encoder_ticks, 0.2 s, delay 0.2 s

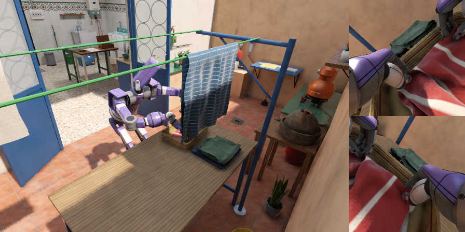R joints 119 24 -82 89 45 -60 54, 670 16 46, 21 7 -98, 92 33 22, 0, tips 17 47 121, 21 62 126, 3 59 126, -12 53 122. L joints 115 52 -78 104 46 -60 54, 650 185 45, 22 -3 -98, -97 11 -22, 0, tips 19 -49 120, 21 -62 126, 3 -57 125, -13 -52 122. Torso joints 264. Base. Camera 1448 -1046 995, -56 66 -50, 75 66 4
3396,2323,1111,3065,2556,1360,2657,0,17,47,121,21,62,126,3,59,126,-12,53,122,3351,2642,1159,3235,2567,1360,2661,0,19,-49,120,21,-62,126,3,-57,125,-13,-52,122,264,0,0,2048

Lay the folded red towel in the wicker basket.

3389,2302,1109,3011,2575,1377,2626,0,20,75,104,20,35,114,4,46,119,-12,52,121,3346,2621,1156,3189,2584,1372,2635,0,21,-74,105,19,-34,114,4,-45,119,-13,-52,122,264,0,0,2048
